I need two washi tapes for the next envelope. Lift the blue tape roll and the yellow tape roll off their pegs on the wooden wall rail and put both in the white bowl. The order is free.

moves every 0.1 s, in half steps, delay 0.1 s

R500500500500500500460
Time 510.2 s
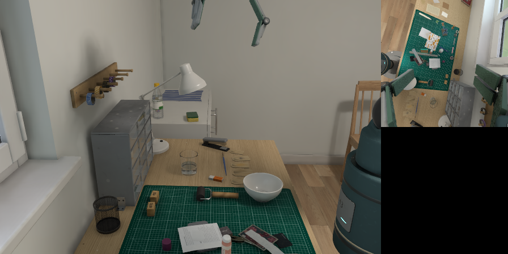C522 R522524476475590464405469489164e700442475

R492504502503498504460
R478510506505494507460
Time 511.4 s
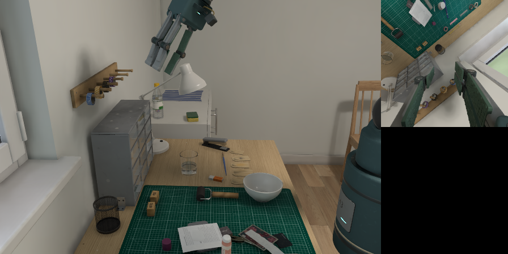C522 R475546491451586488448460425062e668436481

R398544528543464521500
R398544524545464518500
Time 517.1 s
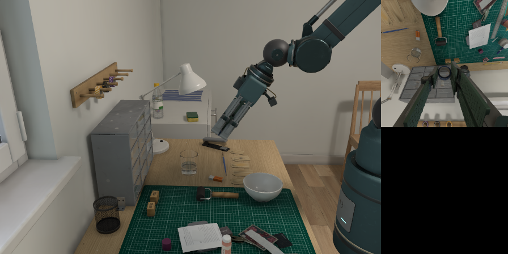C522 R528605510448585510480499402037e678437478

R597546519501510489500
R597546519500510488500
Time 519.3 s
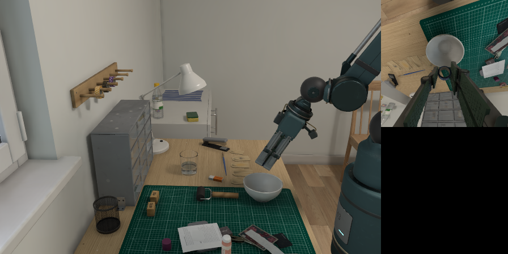C522 R567638516459590515466500406037e685452472

R500540500e503542499
R500538500e508542498
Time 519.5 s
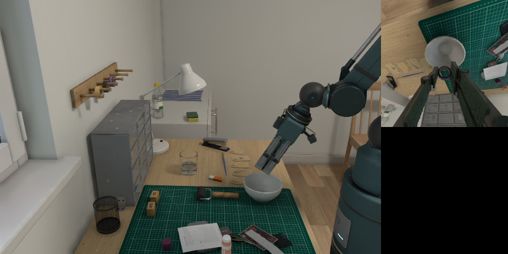C522 R567644516459590515466500406037e686456472

R500530500e531548490
Re534534489
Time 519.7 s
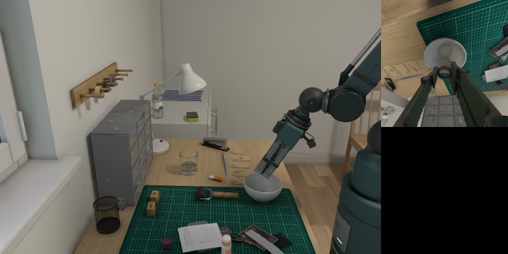C522 R567648517459590515466500406037e686461471

hold
hold
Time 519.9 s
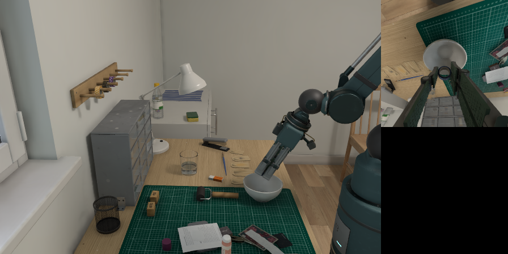C522 R567648516459590515466500406037e691465470

hold
R500502500
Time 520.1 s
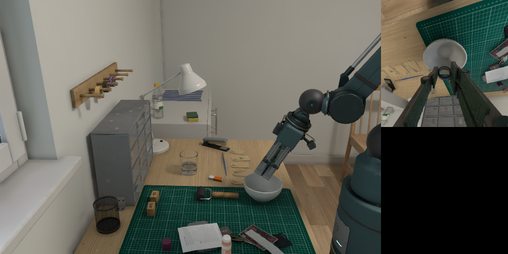C522 R567648516459590515466500406037e691465470

hold
R500508500499500497500
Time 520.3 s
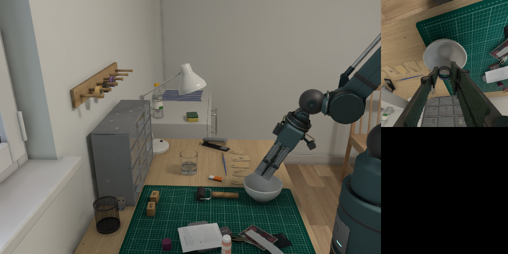C522 R567649516459590515466500406037e690465470

R499516502498500492500
R498526504494500485500
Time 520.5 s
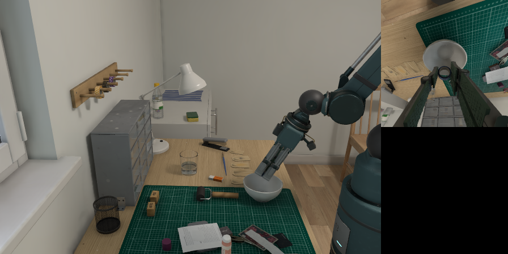C522 R567650516459590515466500406037e689465470

R499536502491500479500
R498544504491502475500
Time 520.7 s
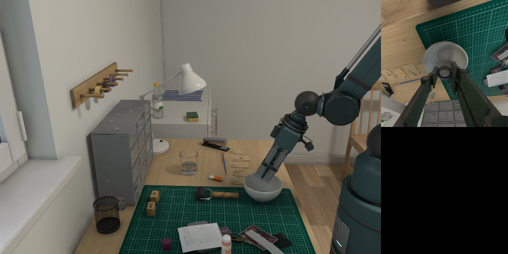C522 R567653517464592513466500406037e681463473

R498544504492502473500
R496544503491500475500
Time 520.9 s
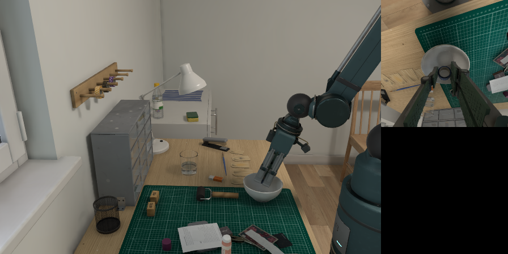C522 R567658517472595510465500406037e667461479

R496544503489500474500
R498542504489502474500
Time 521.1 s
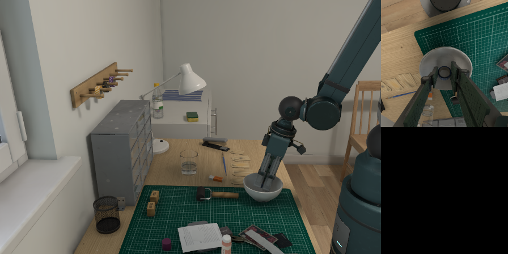C522 R567663517480598507466500406037e653461484

R499532502492502477500
R499522502494500485500
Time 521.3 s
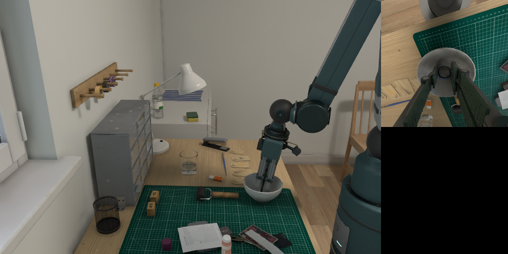C522 R567666518487599505465500406037e640462489

R499512502498500492500
hold
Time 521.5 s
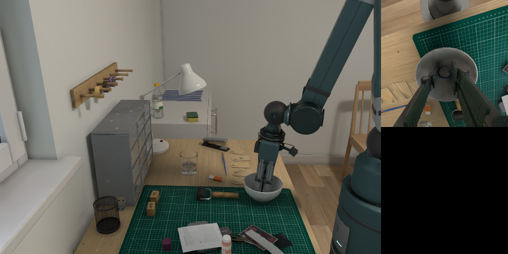C522 R566669518492600503465500406037e633463492

hold
R500500500500500500516
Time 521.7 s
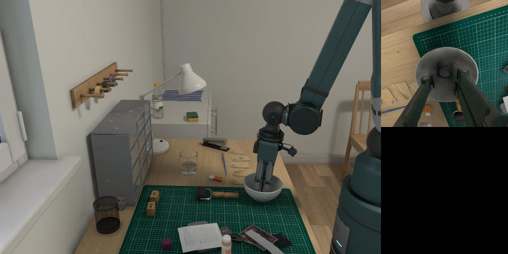C522 R566669518494600502465500406037e632463492

hold
hold
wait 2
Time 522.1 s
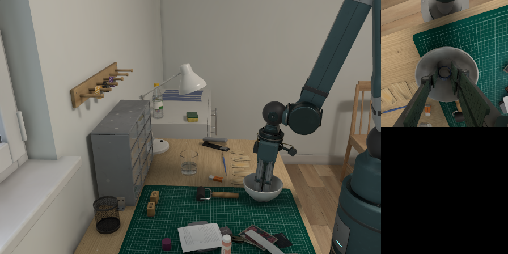C522 R566669518494600502465500406037e632463492

hold
R500494500
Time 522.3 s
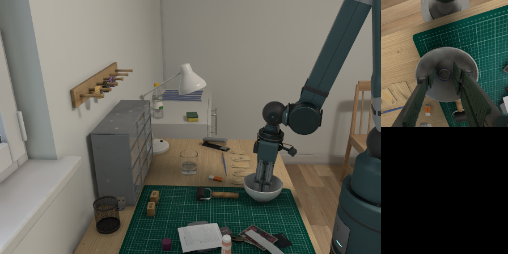C522 R566669518494600502465500406053e632463492

R500482500
R500466500
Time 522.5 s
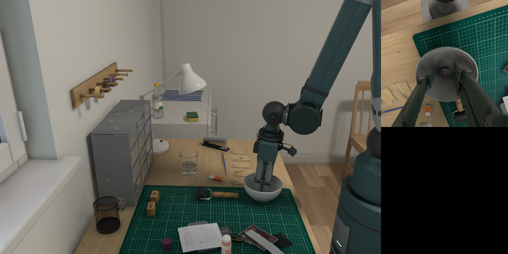C522 R566669518494600502465500406053e633463492

R498450499
R496438498501498503500
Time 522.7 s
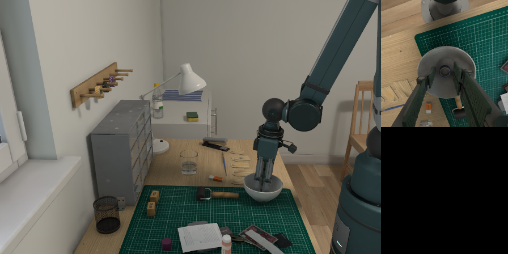C522 R566665518494600502465500406053e639462489

R487430499
R472418501501496507500
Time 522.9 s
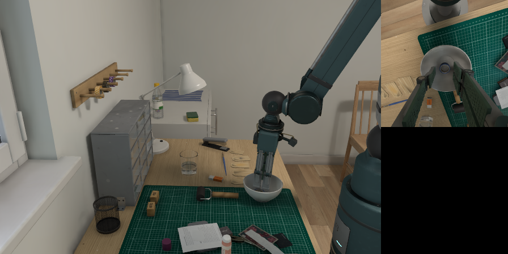C522 R566658518494600502465500406053e651461485

R454414500503494511500
R437422498504492514500
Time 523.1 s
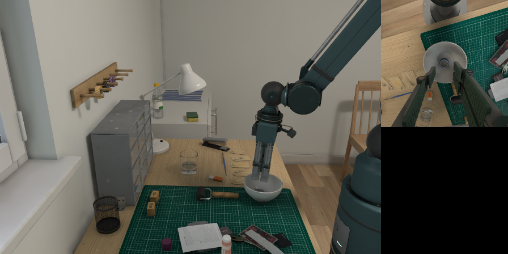C522 R564652518494600502466500406053e664461480

R419430499503490515500
R413434500504490518500
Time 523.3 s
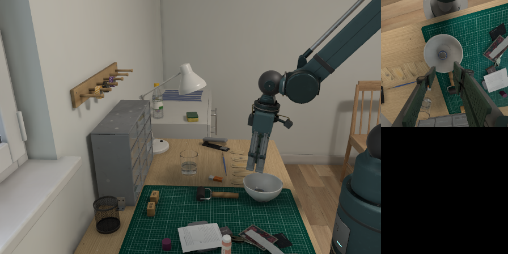C522 R556640518490599503469500405053e672462477

R411436499504490518500
R411438499503492520500
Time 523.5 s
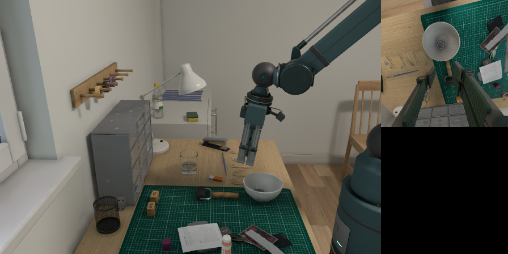C522 R547633518485599504473500404053e675462477

R409438500503492520500
R411436499503492520500
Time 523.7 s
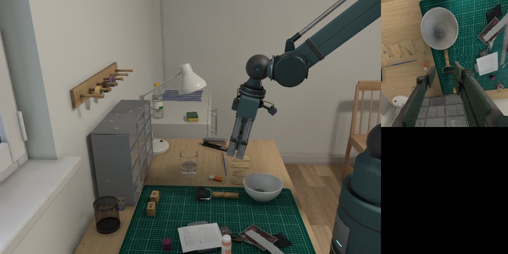C522 R537626518480598505476499403053e676462477

R410438498501492519500
R411436499501492519500
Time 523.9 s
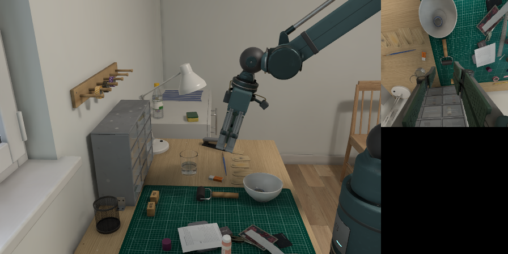C522 R528619518474596505478499402053e676462477

R409436500503494520500
R411436499503494520500
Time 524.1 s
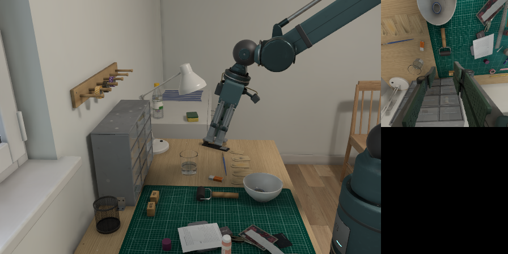C522 R518612518469595505481499402053e674462478

R408438497503494520500
R410436498503494520500
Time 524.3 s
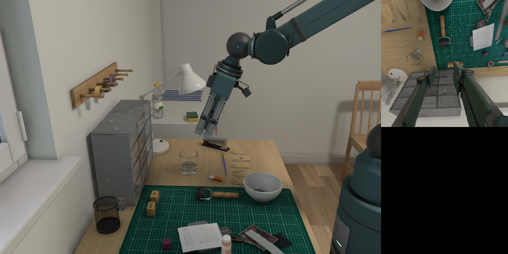C522 R509605518464593505483499401053e673462479

R409436500503494520500
R410436501503494520500
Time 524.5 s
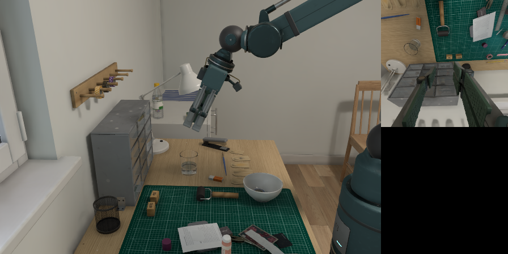C522 R499597517459591505485499401053e670461479

R410436498503494520500
R410436498503494520500
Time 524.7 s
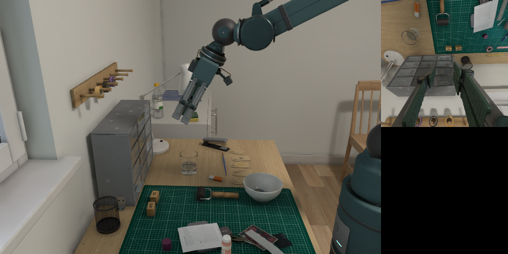C522 R492592518455589505487499401053e667461480

R408438497501496519500
R409440500501496519500
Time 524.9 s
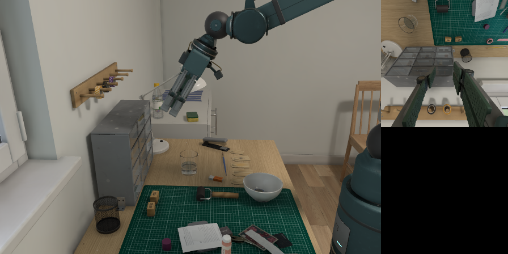C522 R480583517449586505490500401053e664461481

R406442501504496518500
R403452502502498517500
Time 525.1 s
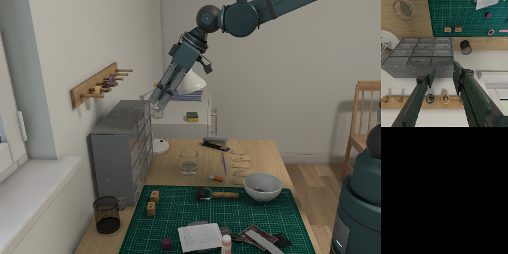C522 R472578517446584505490499400053e659461482

R397466501501498514500
R398480503502498513500
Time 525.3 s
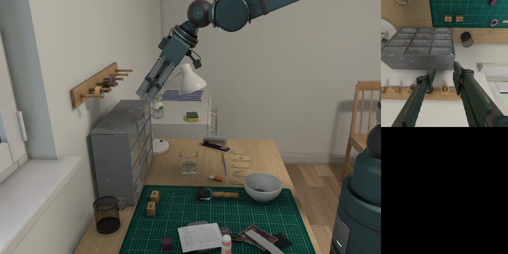C522 R459571518441580505492500400053e654461483

R398492503501498510500
R401504505
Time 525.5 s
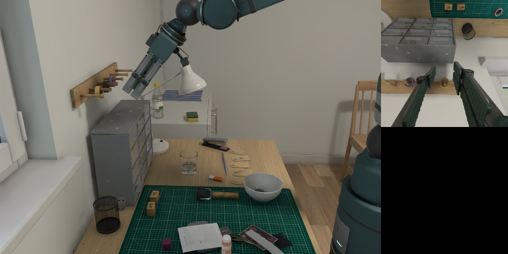C522 R448569518438578505492500400053e645461485

R409512505
R417514505
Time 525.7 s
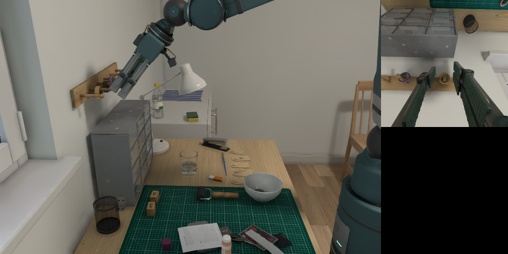C522 R438569519437578505493500400053e636462487

R434512505
R452510504
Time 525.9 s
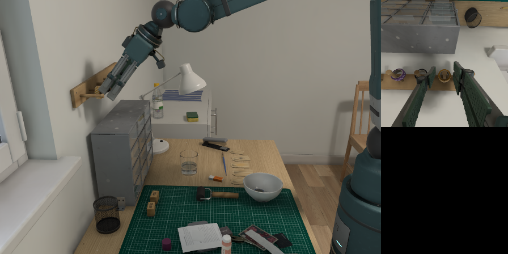C522 R429570519437578505493500400053e627464488

R472506501
R486504501
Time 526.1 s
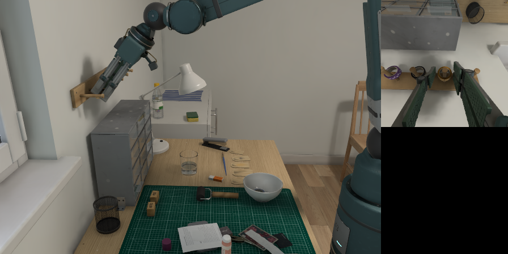C522 R423571520437577505493500400053e622465489

hold
hold
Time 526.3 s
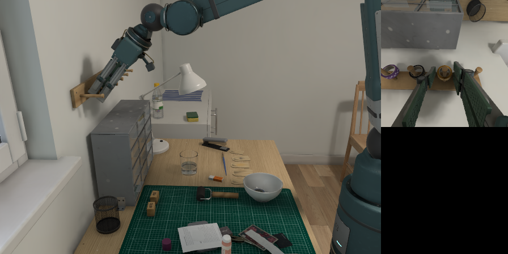C522 R422572520436577505493500400053e621465489

hold
R500500500500500500460
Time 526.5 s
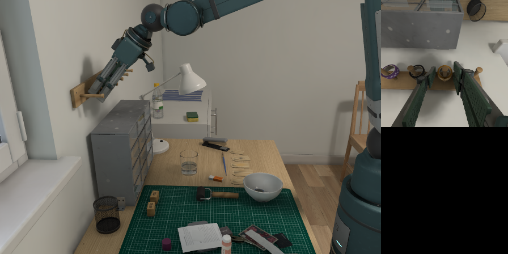C522 R422572520436577505493500400053e621465489

R500500500500500500460
R500500500500500500460
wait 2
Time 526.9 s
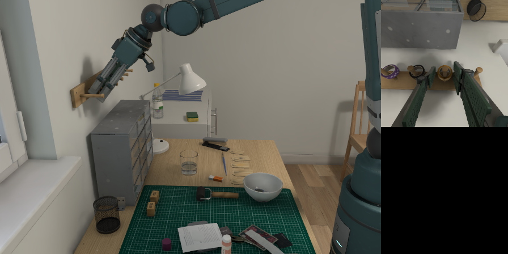C522 R422572520436577505493500400053e621465489

R500500500500500500460
R500500500500500500490
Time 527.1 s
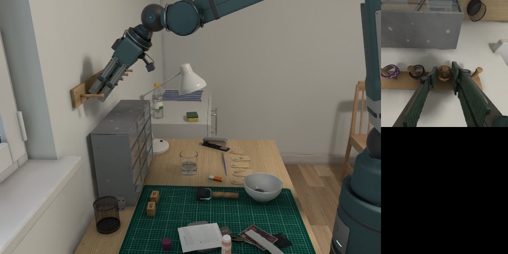C522 R422572520436577505493500400042e621465489

R500500500500500500490
R503496499500500500490
R510486499
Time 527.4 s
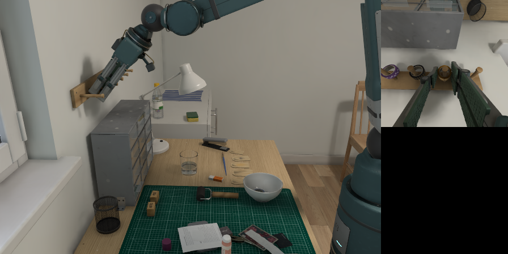C522 R422572520436577505493500400039e621465489

R526482498
R549490497
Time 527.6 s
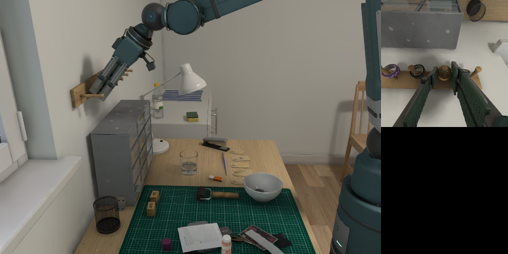C522 R423570520436577505493500400039e622465489

R571498496
R581500494
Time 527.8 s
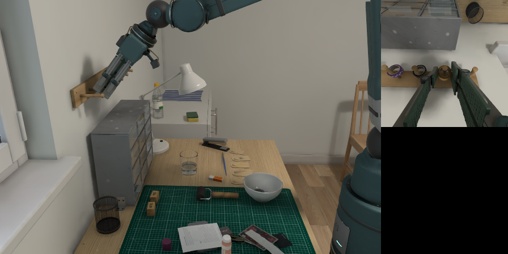C522 R428569519436577505493500400039e627464488

R583502495
R582506497
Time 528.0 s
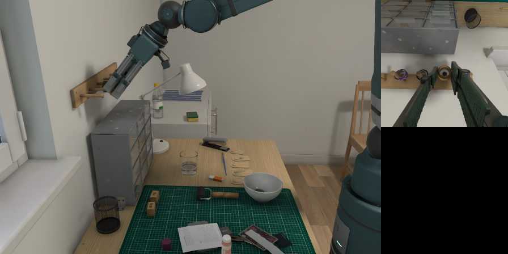C522 R437569518435576505493500400040e636462487

R583514498500500496500
R584524496500502496500
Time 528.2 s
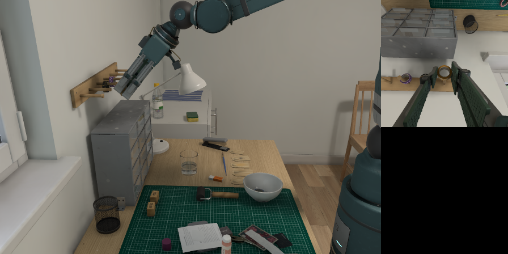C522 R443569518435576505493500400040e644461485

R584534496498502495500
R585546499499502493500
